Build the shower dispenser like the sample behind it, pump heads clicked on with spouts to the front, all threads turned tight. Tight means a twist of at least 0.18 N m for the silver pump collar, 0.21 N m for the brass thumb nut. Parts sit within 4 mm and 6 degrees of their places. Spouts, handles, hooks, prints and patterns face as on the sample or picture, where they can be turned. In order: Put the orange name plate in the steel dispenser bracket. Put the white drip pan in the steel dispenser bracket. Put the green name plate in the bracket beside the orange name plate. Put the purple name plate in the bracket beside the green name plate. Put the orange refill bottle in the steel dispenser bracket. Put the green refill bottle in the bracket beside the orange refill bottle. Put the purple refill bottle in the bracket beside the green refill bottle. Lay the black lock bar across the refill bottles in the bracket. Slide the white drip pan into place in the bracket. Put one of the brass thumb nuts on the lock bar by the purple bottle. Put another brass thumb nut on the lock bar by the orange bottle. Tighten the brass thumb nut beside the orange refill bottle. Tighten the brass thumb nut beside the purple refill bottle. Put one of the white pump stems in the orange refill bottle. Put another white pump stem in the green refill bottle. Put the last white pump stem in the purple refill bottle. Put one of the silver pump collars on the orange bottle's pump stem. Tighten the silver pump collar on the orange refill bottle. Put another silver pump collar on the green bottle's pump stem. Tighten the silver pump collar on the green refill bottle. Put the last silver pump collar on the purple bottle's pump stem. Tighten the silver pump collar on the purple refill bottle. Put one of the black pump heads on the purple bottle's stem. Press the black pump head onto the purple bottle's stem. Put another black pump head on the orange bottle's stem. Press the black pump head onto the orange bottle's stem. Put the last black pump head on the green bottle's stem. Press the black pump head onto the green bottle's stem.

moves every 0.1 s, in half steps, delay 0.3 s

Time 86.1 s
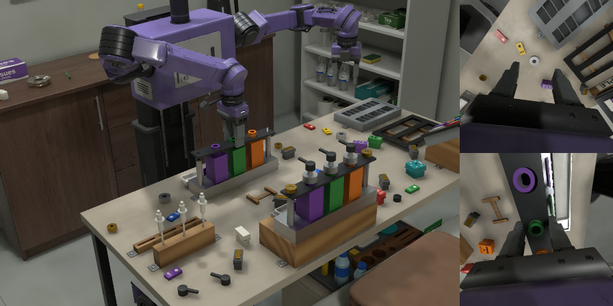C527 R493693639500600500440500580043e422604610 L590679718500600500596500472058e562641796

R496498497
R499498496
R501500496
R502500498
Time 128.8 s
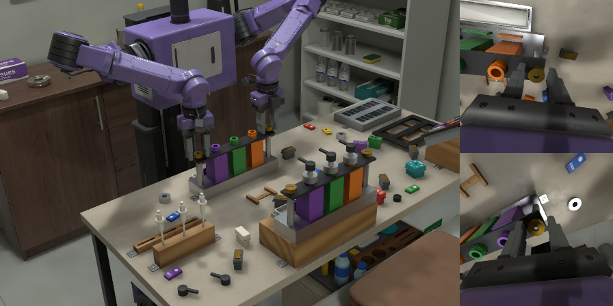C527 R467692619500600500411500454039e390606611 L520693659500600500578500562039e561604724

R500500500500380498500 L500500500498380500500e458456495
R500500500500416500500 L500500500500416500500
R500500500500458500500 L500500500500456500500
R500500500500488500500 L500500500
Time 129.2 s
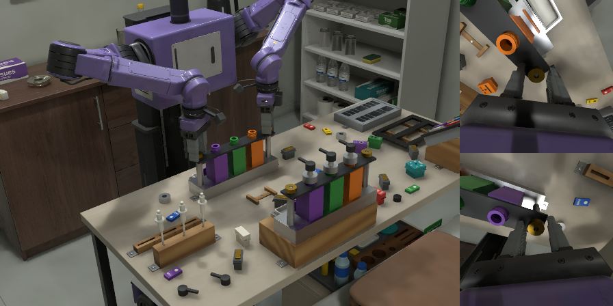C527 R467692619500600500468500405039e388612608 L520693659500600500512500599039e554595723

hold
hold
R500500502500544500461 L500498500500544500461
R500500502500586500500e503486505 L500500500500588500500e537536507
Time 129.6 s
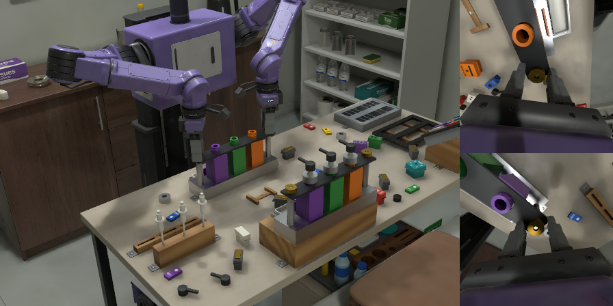C527 R467693619500600500495500400039e387614608 L520693659500600500483500599039e549591722

R500500500500618500500 L500500500500620500500
R500500500500626500500 L500500500500628500500e549554509
R500500500500628500500 L500500500500628500500
R500500500500628500500 L500500500500628500500e543554508
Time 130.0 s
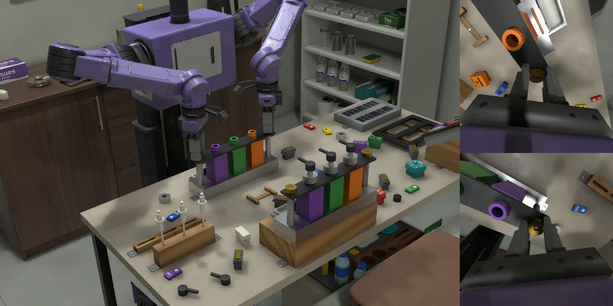C527 R467693620500600500466500406027e388613608 L520693659500600500514500599026e552593723

R500500498500628502500e514464513 L500500500500628500500
R498500498500626502500 L500500500500628500500
R498500498500626502500 L500500500502628500500e528550505
R498500498500626502500 L500500500502628500500
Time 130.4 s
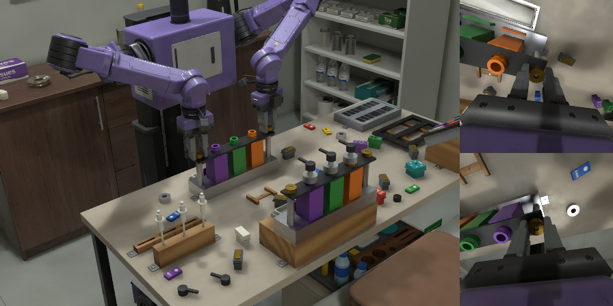C527 R467693620500600500410501457027e389608610 L520693659500600500580500560026e559602724

R498500498500628502500 L500500500500630500500e524548504
R498500498500628502500e526450525 L500500500500630500500
R496500499500628502500 L500500500500628500500
R496500499500628502500 L500500500500628500500e516546503
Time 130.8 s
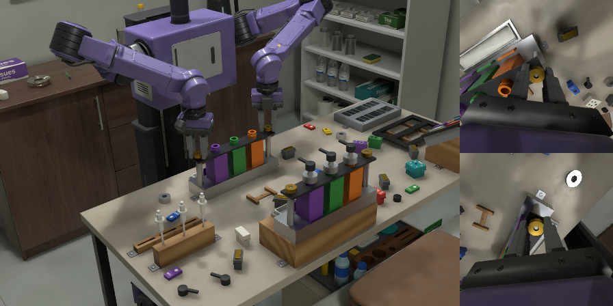C527 R467693620501600501405500531027e392601613 L520693659500600500599500487026e564610725

R496500499500626502500 L500500500500628500500
R496500499500626502500e538450539 L500500500500628500500e514548502
R496500499502626502500 L500500500500628500500
R496500499502628502500 L500500500500628500500e510544502
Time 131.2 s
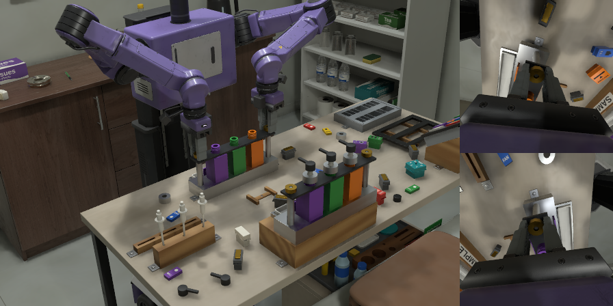C527 R467693620501600500454500589027e396592618 L520693659500600500561500421026e568618725

R496500501502628502500 L500500500500628500500
R496500501502628502500 L500500500500628500500e506548499
R496500501500626502500e551460554 L500500500500628500500
R496500501500626502500 L500500500500628500500
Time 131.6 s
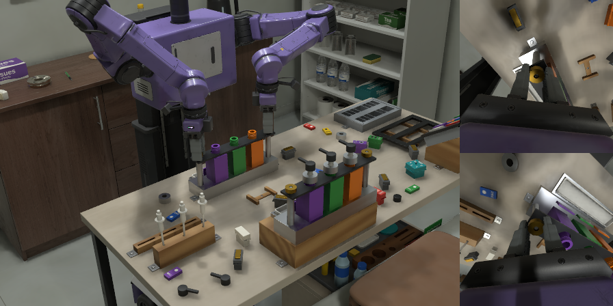C527 R467693619501600500529500596027e403583625 L520693659500600500488500401026e570626726

R496500501500626502500 L500500500500628500500
R498500502500628502500 L500500500498628500500e502536500
R498500502502628502500 L500502500498628500500
R498500502500620502500 L500502500498622500500e500546502
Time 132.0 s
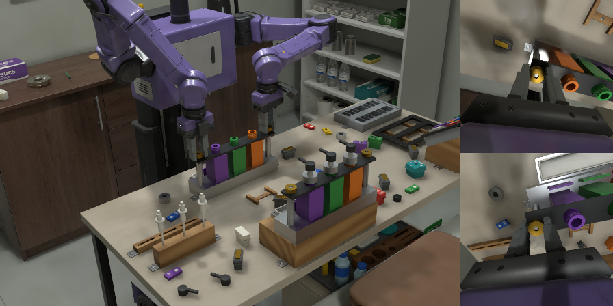C527 R467693619501600500587499549027e412576635 L520693659500600500422500437026e571634726

R498500502500584502500 L500500500500586500500
R498500502500542502500 L500500500500544500500
hold
hold
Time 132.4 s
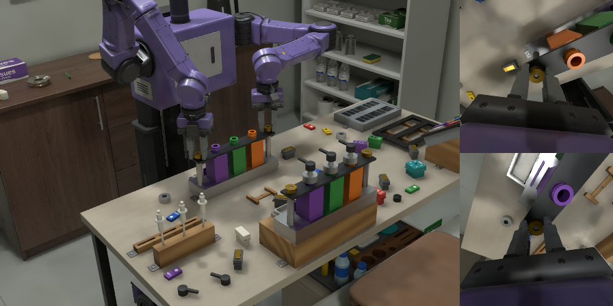C527 R467693619501600500597499476027e421572644 L520693659500600500400500508026e571640726

hold
R498500502500458502512e477508482 L500500500500456500513
R498500502500414502500 L500500500500414500500
R500500502500380500500 L500500500500380500500e502464500
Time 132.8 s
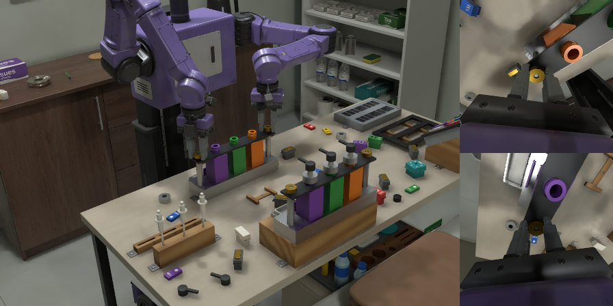C527 R467693619500600500594500466027e424571647 L520693659500600500402500519026e571642726

R500498500502374500500 L498500500500374500500
R500500500502374500500e447526444 L500500500500372500500
R500500500500374500500 L500502500500372500500
R500500500500374500500 L500500502500372500500e496460499
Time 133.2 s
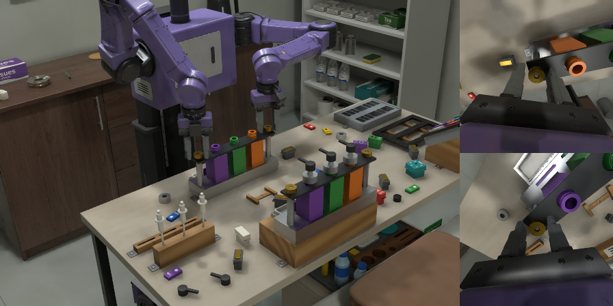C527 R467693619500600500599500514039e419573642 L520693659500600500405500470039e571638726

R500498500500374500500e447540444 L500498500500372500500
R500500500500374500500 L500498500500372500500
R500500500500374500500 L500500500500372500500e492458499
R500500500500374500500 L500500500500372500500
